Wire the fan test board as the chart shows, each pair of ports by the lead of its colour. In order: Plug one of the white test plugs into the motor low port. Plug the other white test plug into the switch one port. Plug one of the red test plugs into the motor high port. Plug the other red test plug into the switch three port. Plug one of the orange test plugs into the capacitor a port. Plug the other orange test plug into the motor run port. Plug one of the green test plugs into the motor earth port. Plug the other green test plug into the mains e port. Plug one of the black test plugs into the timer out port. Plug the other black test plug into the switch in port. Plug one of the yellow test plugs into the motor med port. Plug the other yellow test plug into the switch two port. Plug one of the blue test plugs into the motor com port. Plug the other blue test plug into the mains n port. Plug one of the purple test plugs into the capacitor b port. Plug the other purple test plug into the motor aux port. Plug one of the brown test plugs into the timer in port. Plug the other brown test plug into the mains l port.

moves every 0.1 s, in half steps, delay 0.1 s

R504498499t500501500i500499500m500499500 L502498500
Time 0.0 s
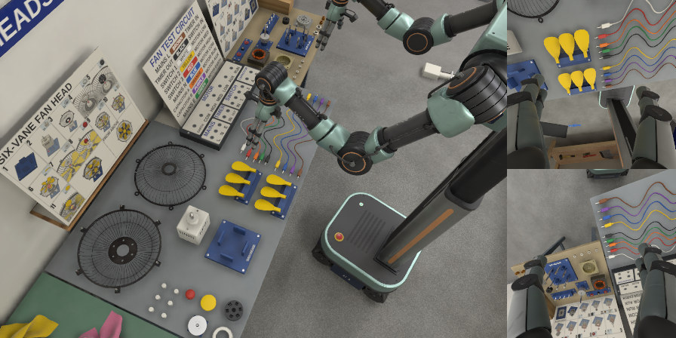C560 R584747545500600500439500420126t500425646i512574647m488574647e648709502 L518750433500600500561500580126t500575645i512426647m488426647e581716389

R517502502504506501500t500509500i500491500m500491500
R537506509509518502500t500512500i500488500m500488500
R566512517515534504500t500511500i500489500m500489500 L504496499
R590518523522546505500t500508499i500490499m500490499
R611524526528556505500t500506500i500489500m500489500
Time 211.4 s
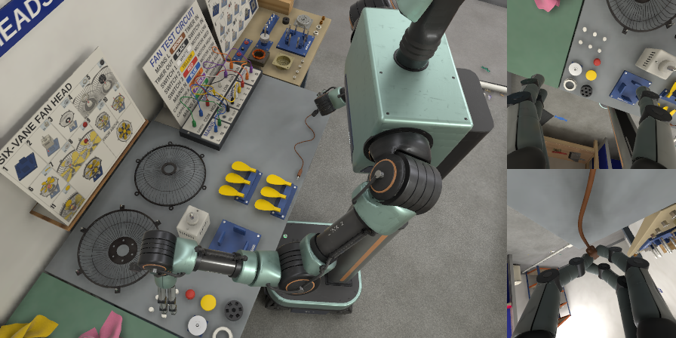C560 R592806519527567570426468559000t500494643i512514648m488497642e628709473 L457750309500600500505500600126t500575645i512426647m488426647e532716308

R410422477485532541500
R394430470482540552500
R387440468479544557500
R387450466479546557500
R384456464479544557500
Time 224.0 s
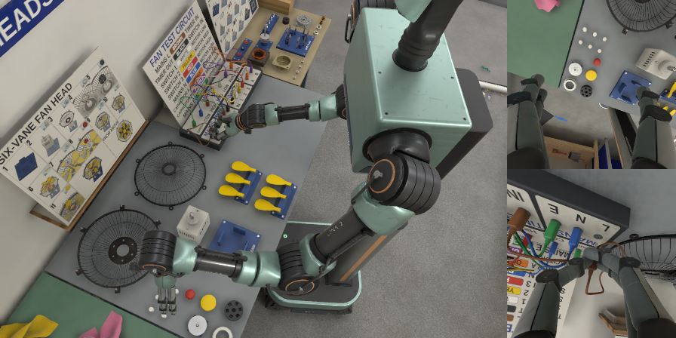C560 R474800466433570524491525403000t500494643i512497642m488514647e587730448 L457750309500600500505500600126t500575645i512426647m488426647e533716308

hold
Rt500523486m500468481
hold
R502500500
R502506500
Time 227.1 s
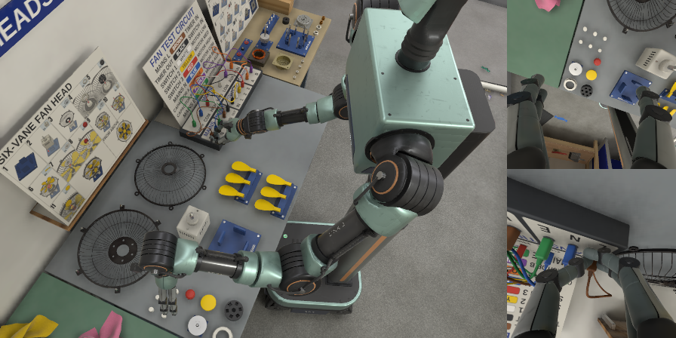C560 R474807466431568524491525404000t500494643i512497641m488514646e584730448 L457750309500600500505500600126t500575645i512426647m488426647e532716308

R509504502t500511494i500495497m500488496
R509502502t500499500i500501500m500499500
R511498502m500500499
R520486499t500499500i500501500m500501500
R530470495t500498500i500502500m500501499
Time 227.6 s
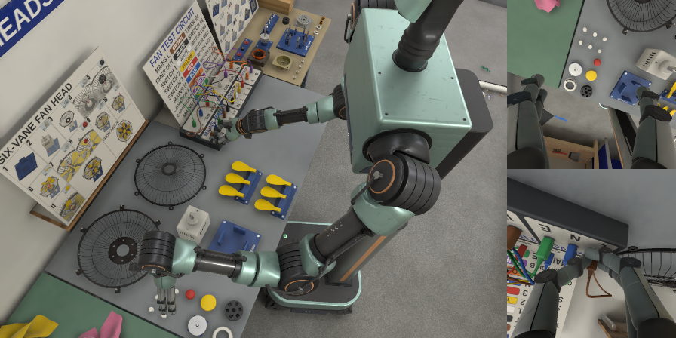C560 R474807466432570524491525403000t500492643i512499642m488516647e585730448 L457750309500600500505500600126t500575645i512426647m488426647e533716308

R539444491t500494500i500507500m500504499
R549426488500500498500t500484501i500521503m500513499
R561412489499500494500t500485502i500522504m500510500
R574408490495502489500t500489501i500518503m500506500
R593418494495502487500t500494501i500510502
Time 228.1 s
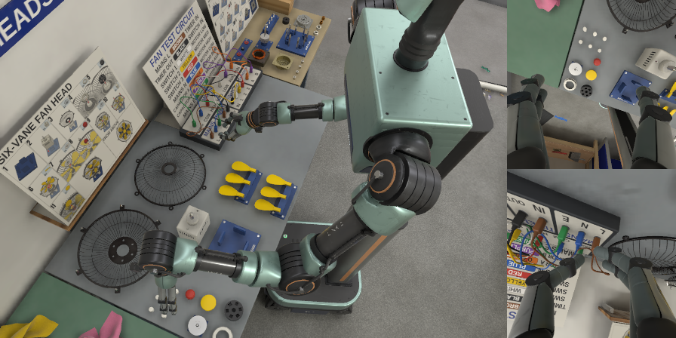C560 R485792464434571524492524403024t500479644i512515644m488525646e600728446 L457750309500600500505500600126t500575645i512426647m488426647e533716308

R607434499494500485500i500506501
R612458504494500483500
R605480507494500485500
R586496508497500488500
R563504505498500492500
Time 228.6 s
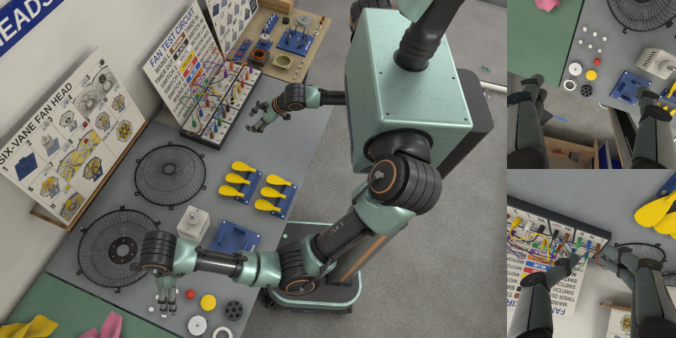C560 R511778463444581520494520402035t500473645i512525646m488526646e622718449 L457750309500600500505500600126t500575645i512426647m488426647e533716308

R533504502
R513500501
hold
hold
hold
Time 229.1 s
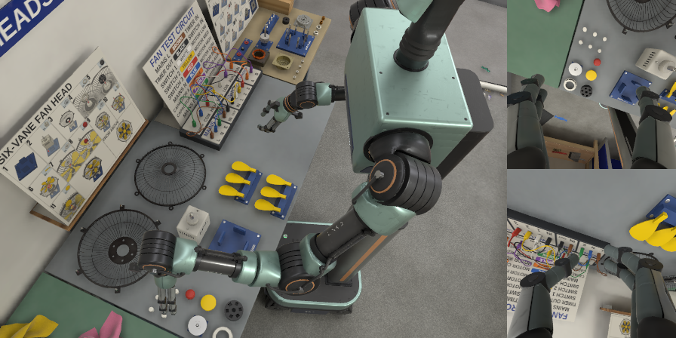C560 R520778464447583519495519402035t500473645i512526646m488526646e628714452 L457750309500600500505500600126t500575645i512426647m488426647e532716308

hold
hold
R502500501
hold
hold
R502500500
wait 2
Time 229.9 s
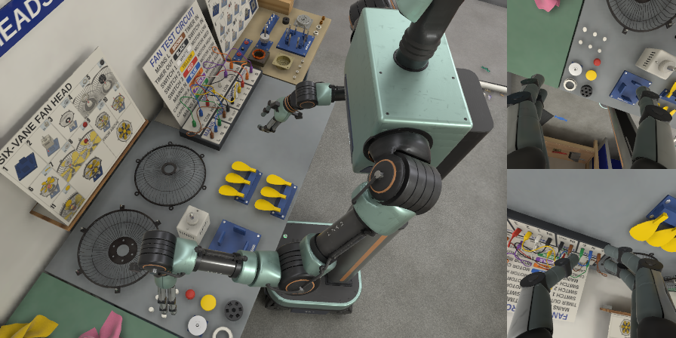C560 R520778464447583519495519402035t500473645i512526646m488526646e629714452 L457750309500600500505500600126t500575645i512426647m488426647e533716308

hold
hold
hold
hold
hold
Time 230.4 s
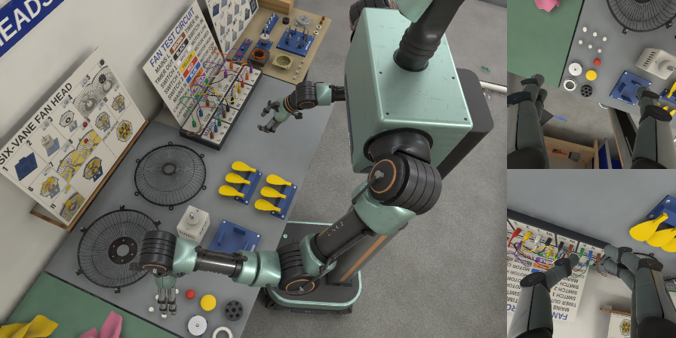C560 R520778464447583519495520402035t500473645i512526646m488526646e629714452 L457750309500600500505500600126t500575645i512426647m488426647e533716308

hold
hold
hold
hold
hold
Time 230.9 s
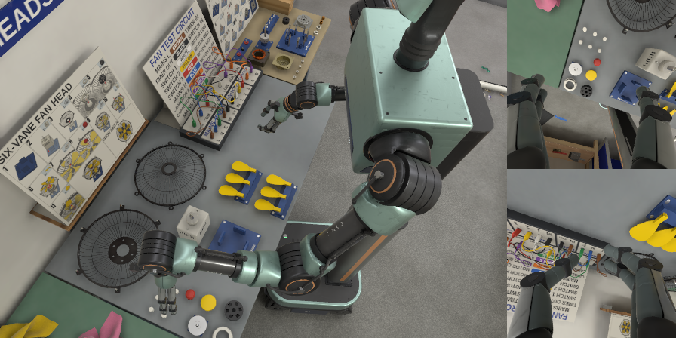C560 R520778464447583519495520402035t500473645i512526646m488526646e629714452 L457750309500600500505500600126t500575645i512426647m488426647e533716308

done
